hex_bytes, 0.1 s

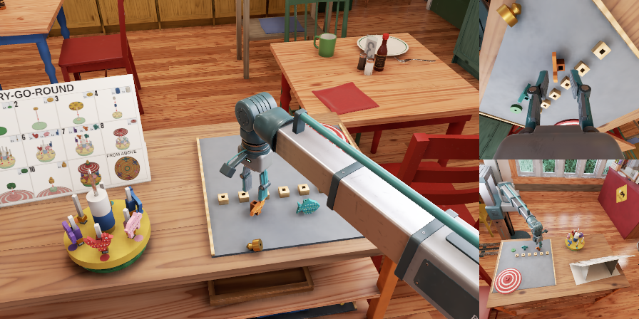R 31 710 756, 0 100 0, -75 0 66, 37. Base. Camera 1649, -1 63 78, 100 1 0

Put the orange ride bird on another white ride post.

7F680280D8008008009D8800800800
